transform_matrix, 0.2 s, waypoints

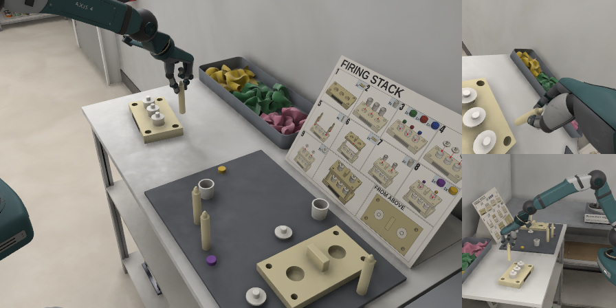R 646 -37 133, 0 0 -100, 100 -8 0, 5, tips 16 32 124, 16 60 126, 6 45 62. Base. Camera -92 -845 688, 62 52 -59, 65 -76 0
matrix: 0.084 0.996 0.002 0.646 0.996 -0.084 -0.003 -0.037 -0.003 0.002 -1.000 0.133; gripper: 0.005; thumb: 0.016 0.032 0.124; index: 0.016 0.060 0.126; middle: 0.006 0.045 0.062
base: 0.000 0.000 0.000

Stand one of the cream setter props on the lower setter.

matrix: -0.008 1.000 0.005 0.660 1.000 0.008 -0.001 0.019 -0.001 0.005 -1.000 0.137; gripper: 0.000; thumb: 0.017 0.043 0.121; index: 0.018 0.050 0.123
